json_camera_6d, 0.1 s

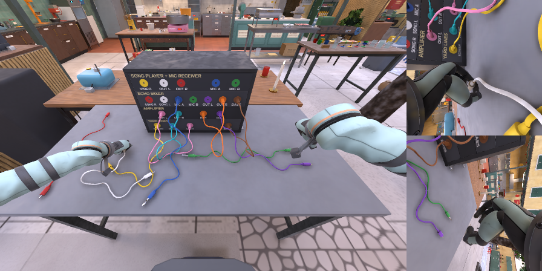R 334 14 441, 53 55 65, -3 -75 66, 14, tips 14 21 91, 14 58 91, 5 37 62. L -371 70 640, -37 33 87, -64 58 -50, 0, tips 14 -34 91, 16 -41 91, 6 -38 53. Base. Head 0 35. Camera 521, 0 -70 -71
{"right": {"position": [0.334, 0.014, 0.441], "rotation": [-0.847, 0.370, 0.380, -0.032, -0.750, 0.660], "gripper": 0.014, "thumb": [0.014, 0.021, 0.091], "index": [0.014, 0.058, 0.091], "middle": [0.005, 0.037, 0.062]}, "left": {"position": [-0.371, 0.070, 0.640], "rotation": [0.667, 0.745, 0.004, -0.644, 0.579, -0.500], "gripper": 0.000, "thumb": [0.014, -0.034, 0.091], "index": [0.016, -0.041, 0.091], "middle": [0.006, -0.038, 0.053]}, "base": [0.000, 0.000, 0.000], "head": [0.000, 0.609]}

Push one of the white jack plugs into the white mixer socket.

{"right": {"position": [0.334, 0.014, 0.441], "rotation": [-0.847, 0.371, 0.380, -0.032, -0.750, 0.661], "gripper": 0.014, "thumb": [0.014, 0.021, 0.091], "index": [0.014, 0.058, 0.091], "middle": [0.005, 0.037, 0.062]}, "left": {"position": [-0.370, 0.079, 0.649], "rotation": [0.667, 0.745, 0.004, -0.644, 0.580, -0.499], "gripper": 0.000, "thumb": [0.016, -0.042, 0.085], "index": [0.018, -0.035, 0.085], "middle": [0.006, -0.038, 0.055]}, "base": [0.000, 0.000, 0.000], "head": [-0.002, 0.608]}
